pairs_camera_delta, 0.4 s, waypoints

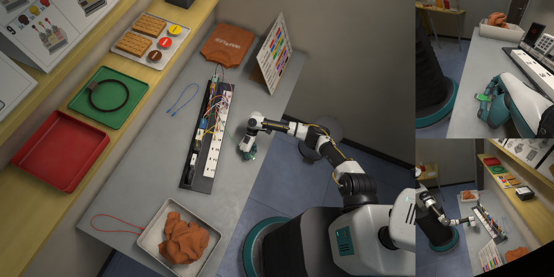R 241 103 1470, 30 70 65, -71 62 -34, 4, tips 18 33 106, 18 60 108, 6 44 64, -10 41 58, -22 41 52. Base. Camera 1352, 2 -45 -89

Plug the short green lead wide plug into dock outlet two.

position x=+0 y=-8 z=-15 grip=-4 thumb thumb_x=+1 thumb_y=+4 thumb_z=-1 index index_x=+1 index_y=-5 index_z=-2 middle middle_x=+0 middle_y=+1 middle_z=-2 ring ring_x=-1 ring_y=+3 ring_z=-2 little little_x=+0 little_y=+1 little_z=-1 | base forward=+0 left=+0 turn_left=+0.0
